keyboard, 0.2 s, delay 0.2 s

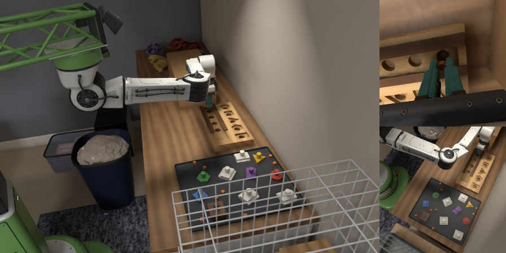R 41 780 1317, 0 100 0, -20 0 98, 14. Base. Camera 852, -4 57 82, 100 7 0

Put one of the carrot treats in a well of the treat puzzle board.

> a1 f15 x3
